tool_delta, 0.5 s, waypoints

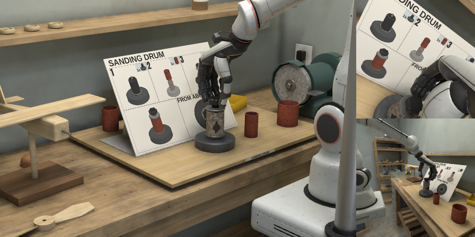R 108 483 1682, 0 100 -2, -56 1 83, 52, tips 21 30 176, 30 103 178, 5 103 178, -18 104 173, -39 107 155. Base. Camera 660, 0 31 95, 100 0 0

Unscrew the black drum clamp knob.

R499503500500499565501t500500500i500500500m500500500l500500500 B500500500
